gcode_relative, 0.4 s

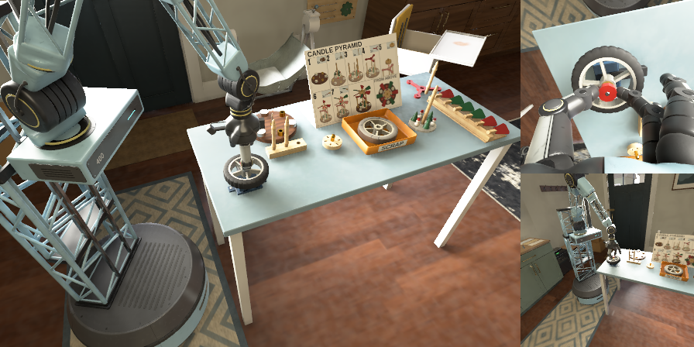R 530 111 113, 0 0 -100, -27 96 0, 26, tips 0 -25 174, 30 97 175, 0 24 177, -30 96 176. Base. Camera 696 -636 803, -11 70 -70, 99 13 -3

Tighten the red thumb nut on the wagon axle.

G91 G1 X0.0 Y0.0 Z0.0 A0.0 B-0.2 C-46.7 S11.4
